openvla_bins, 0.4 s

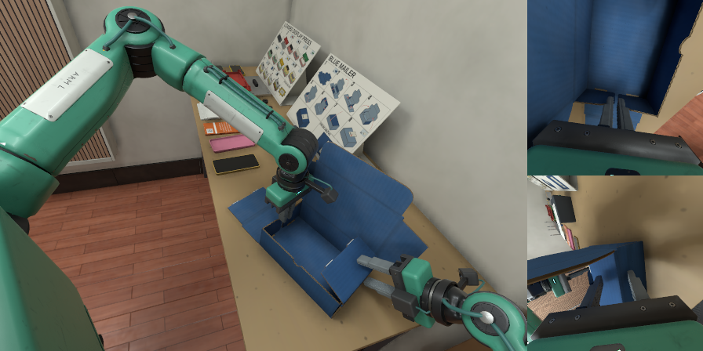R 218 202 531, -53 -1 85, 35 91 23, 46. L 55 101 645, -4 72 70, -75 44 -50, 8. Base. Camera 573, 8 -73 -68

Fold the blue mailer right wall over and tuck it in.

126 128 130 116 139 119 107 128 128 128 128 128 128 32 128 128 128
